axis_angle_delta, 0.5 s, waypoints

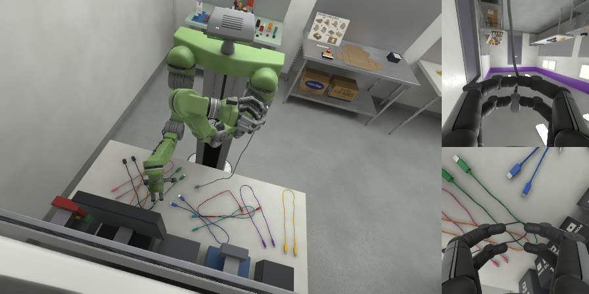R 547 -163 128, 2 -4 -100, 91 41 0, 26, tips 18 -21 131, 18 21 131, -18 21 131, -18 -21 131. L 411 198 673, -24 96 -12, -97 -24 0, 0, tips 19 7 130, 18 -4 129, -18 -13 130, -18 14 130. Base. Camera 894 108 1124, -59 -3 -81, -23 96 14

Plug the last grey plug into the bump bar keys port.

right position: -0.8 0.9 0.1; rotation: 0.38 0.14 -0.92 0.6; gripper: 2.6; thumb: 0.0 0.0 0.0; index: 0.0 0.0 0.0; middle: 0.0 0.0 0.0; ring: 0.0 0.0 0.0
left position: -7.5 10.2 -13.7; rotation: -0.97 -0.22 0.11 5.1; thumb: -0.1 -2.2 -2.0; index: 0.0 3.1 -2.9; middle: 0.0 3.2 -2.8; ring: 0.0 -3.3 -2.8
base: 0.0 0.0 0.0
